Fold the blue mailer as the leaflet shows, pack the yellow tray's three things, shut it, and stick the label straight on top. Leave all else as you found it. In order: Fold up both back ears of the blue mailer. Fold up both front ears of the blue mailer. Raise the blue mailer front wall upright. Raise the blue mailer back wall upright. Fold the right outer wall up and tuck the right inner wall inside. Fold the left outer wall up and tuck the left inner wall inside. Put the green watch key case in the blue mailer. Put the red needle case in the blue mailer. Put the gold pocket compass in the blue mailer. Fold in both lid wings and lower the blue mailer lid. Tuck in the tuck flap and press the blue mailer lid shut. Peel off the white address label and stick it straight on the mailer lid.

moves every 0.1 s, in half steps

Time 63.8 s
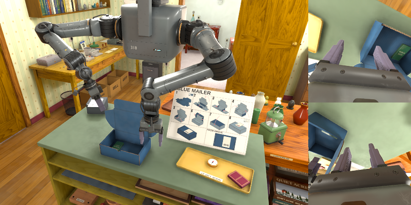C528 R427650513535593495463518591046e350557561 L498666456500600499401500517078e560561441

L603502459501476498500e604490521
L603504459500478500500e602490529
L604508462500478500500e597492535
L605510465500478500500e591494541
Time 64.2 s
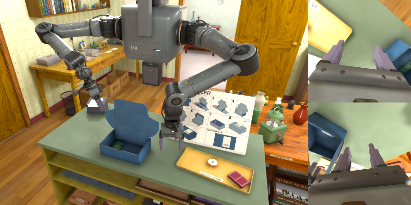C528 R427650513535593495463518591046e350558561 L520667447500600500400500499078e583559447

L605510465500478500500e585492545
L605512465500476500500
L603512464500476500500
L605510465500478500500
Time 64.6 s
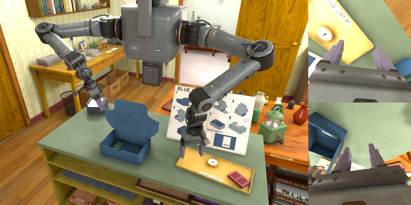C528 R427650513535593495463518591046e350558561 L543669439500600500402500481078e601558458

L605510465500478500500
L605510465500476500500
L603512464498476499500
L605512465498478499500e529492531
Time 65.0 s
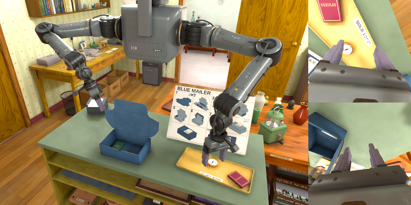C528 R427650513535593495463518591046e350558561 L566672431500600500407500464078e612557468

L605510465500478500500
L603508464500478500500
L596510469500478500500
L559506479
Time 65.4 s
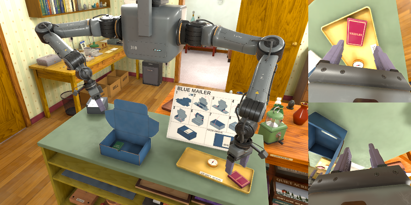C528 R427650513535594495463518591046e350557561 L589674423499600500414499449078e616557473

L520502492
hold
hold
hold
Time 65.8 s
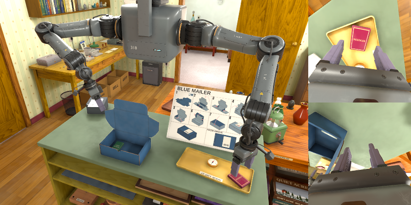C528 R427650513535594495463518591046e350557561 L591674422499600500414500448078e617557473

hold
L499530506
L499558511
L499560511500502500500
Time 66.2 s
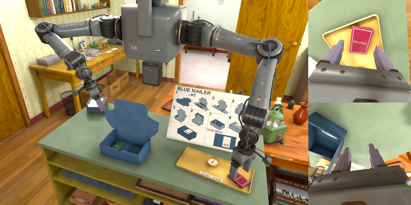C528 R427650513535594496463518591046e350557561 L591682424500600500414500448078e615559471

L498544504
L500528500
L500516500
L500508500
